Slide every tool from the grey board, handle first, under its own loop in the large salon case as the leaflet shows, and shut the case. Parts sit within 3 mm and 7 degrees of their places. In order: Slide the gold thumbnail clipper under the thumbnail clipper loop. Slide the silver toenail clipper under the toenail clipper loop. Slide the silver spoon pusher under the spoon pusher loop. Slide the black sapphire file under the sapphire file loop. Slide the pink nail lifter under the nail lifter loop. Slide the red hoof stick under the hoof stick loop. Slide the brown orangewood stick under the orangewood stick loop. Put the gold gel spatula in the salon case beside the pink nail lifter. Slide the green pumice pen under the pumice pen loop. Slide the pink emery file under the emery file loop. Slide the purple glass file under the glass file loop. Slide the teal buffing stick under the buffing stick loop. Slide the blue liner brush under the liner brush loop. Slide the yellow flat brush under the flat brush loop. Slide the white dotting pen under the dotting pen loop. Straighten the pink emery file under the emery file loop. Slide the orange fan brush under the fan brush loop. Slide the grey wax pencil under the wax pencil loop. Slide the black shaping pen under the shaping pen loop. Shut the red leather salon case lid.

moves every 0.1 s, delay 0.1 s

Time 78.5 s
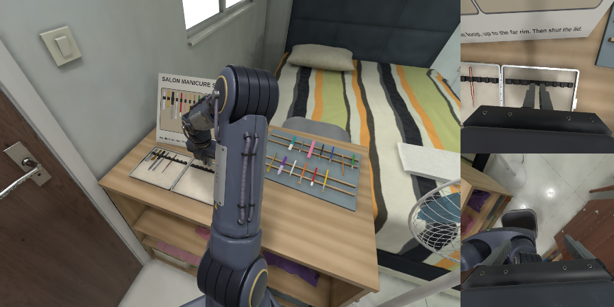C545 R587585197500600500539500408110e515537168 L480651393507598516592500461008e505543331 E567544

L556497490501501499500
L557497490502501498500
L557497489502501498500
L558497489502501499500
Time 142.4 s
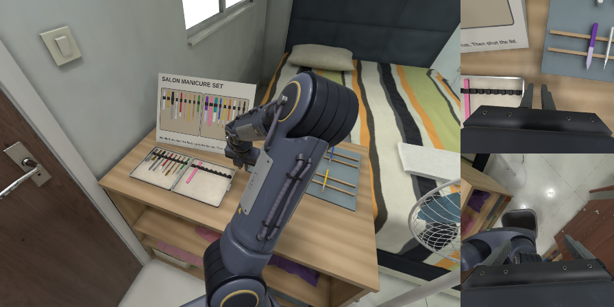C545 R587585197500600500539500408110e515537168 L514649387509597524591501459015e531542317 E567544

L552500502496502501500e537518492
L550501502496501501500
L544502503496501501500
L534502503497501501500
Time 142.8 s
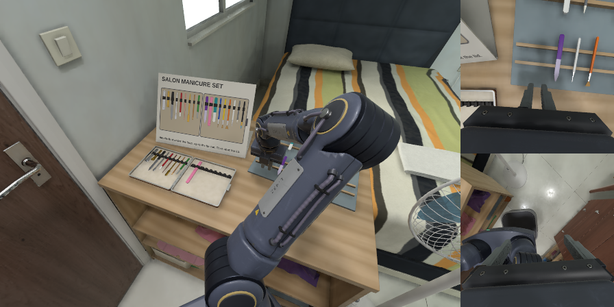C545 R587585197500600500539500408110e514537168 L535650388508598518590501457015e545549314 E567544

L522503502
L513503501499501500500
hold
L501500500
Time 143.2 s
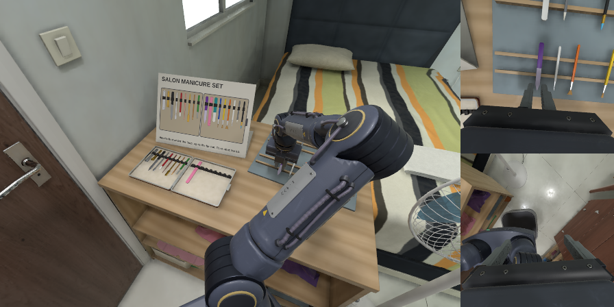C545 R587585197500600500539500408110e514537168 L546651389507599515590500456015e551553313 E567544

hold
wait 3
L499498500
L498498500
hold
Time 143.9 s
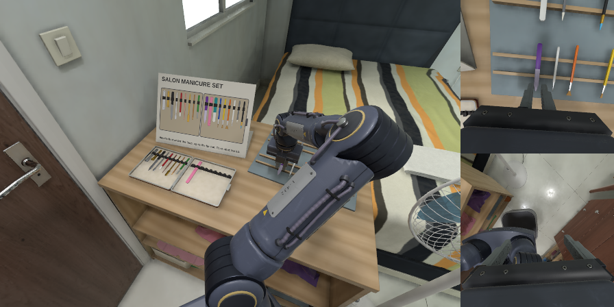C545 R587585197500600500539500408110e515537168 L547651389507599514590500456015e551553314 E567544

hold
hold
L499505500500500500507
L499511501
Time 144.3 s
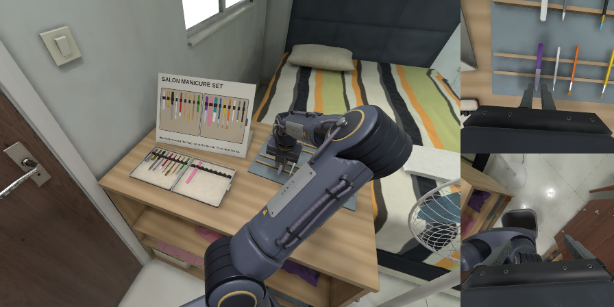C545 R587585197500600500539500408110e515537168 L546651389507599514590500456015e551553314 E567544

L500514501e505507506
L500512501e505507505
L500509500e503505504
L499506499e501502503
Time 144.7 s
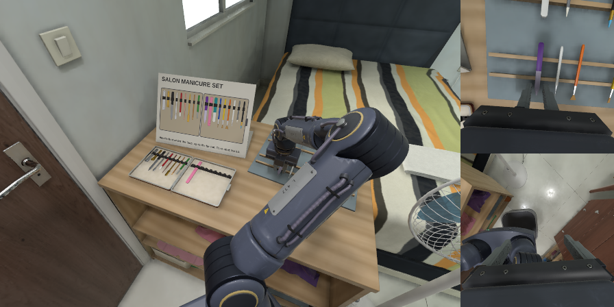C545 R587585197500600500539500408110e515537168 L546657390507599514590500455022e553556316 E567544

L499503499e500501502
hold
hold
hold
L499499500500500499478
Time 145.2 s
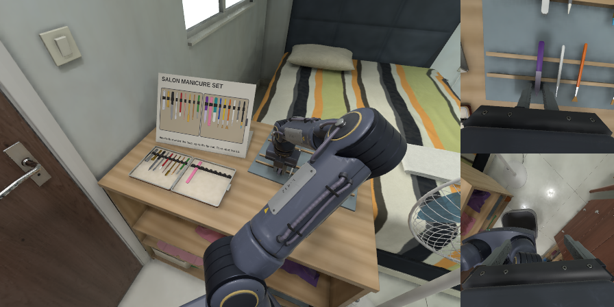C545 R587585197500600500539500408110e515537168 L546658390507599514590500455022e553556317 E567544

hold
hold
L500499499
hold
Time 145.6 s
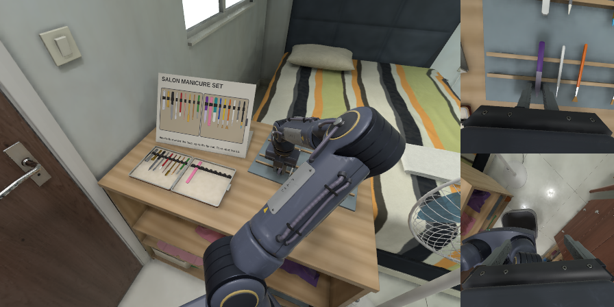C545 R587585197500600500539500408110e515537168 L546658390508599514590500456017e552556317 E567544

hold
hold
hold
L499496499
L499490499
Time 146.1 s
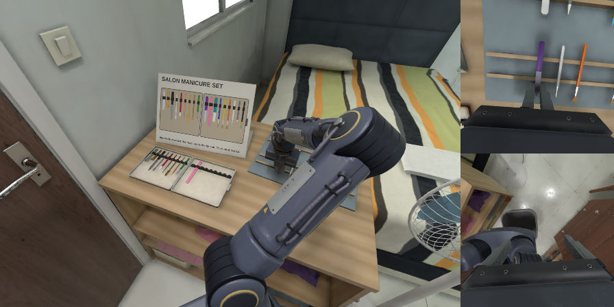C545 R587585197500600500539500408110e515537168 L546658390508599514590500456010e552556317 E567544

L494486499
L484486498
L470488495499499501500e489490499
L458490493e484489502
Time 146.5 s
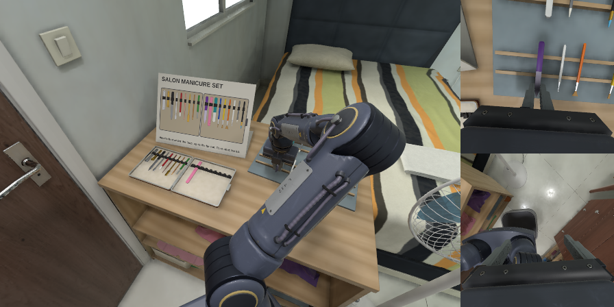C545 R587585197500600500539500408110e515537168 L542653389508599514590499456010e550553316 E567544

L449493492499499501500e479487505
L445495491498498501500e475487508
L443496491e474489510
L444497491498499501500e475491511
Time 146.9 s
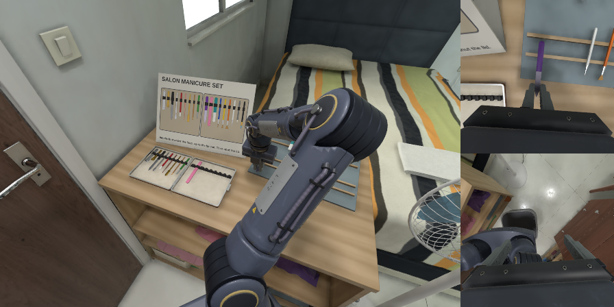C545 R587585197500600500539500408110e515537168 L522650386506599512591500458010e542548318 E567544

L445497491498498501500e475492512
L445497491e474494512
L444499491499498501500
L443500491498499501500
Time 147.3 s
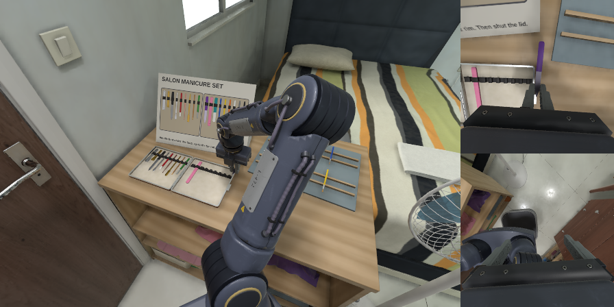C545 R587585197500600500539500408110e515537168 L500650382505599510591499459010e531545322 E567544

L444500492498498501500
L445500492e475502516
L444501491499498502500
L444503491
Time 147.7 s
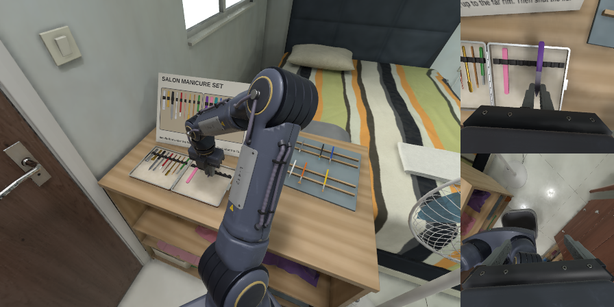C545 R587585197500600500539500408110e515537168 L477650379504600508592499461010e519544328 E567544

L447505492498499502500
L451506493498499501500e480513523
L462507494499499501500e486514521
L472509495
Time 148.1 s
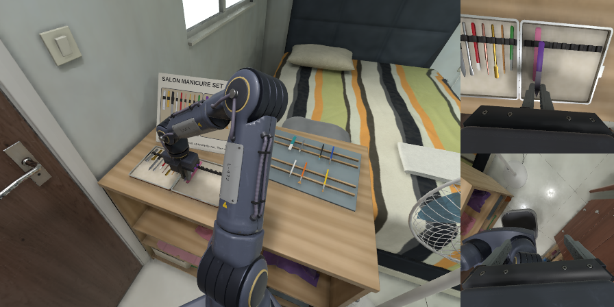C545 R587585197500600500539500408110e515537168 L456652376502600505593500463010e510548337 E567544

L485511497500499501500
L493512498
L499510499
hold
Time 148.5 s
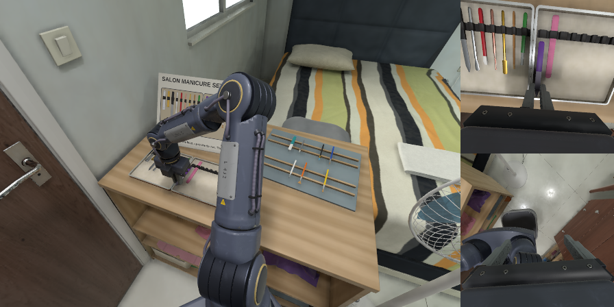C545 R587585197500600500539500408110e515537168 L450657375501600505593500464010e506553343 E567544

hold
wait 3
L501499500
hold
hold
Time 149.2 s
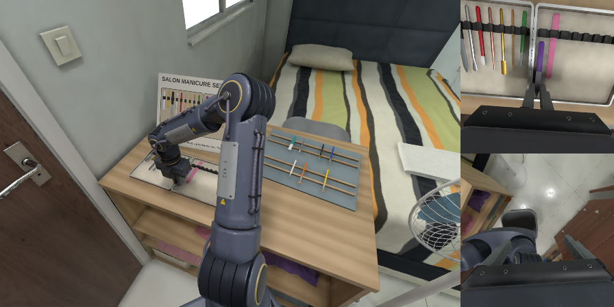C545 R587585197500600500539500408110e515537168 L451658375501600505593501464010e506553343 E567544

hold
L501502500
L501503501
L501503501
L501500502
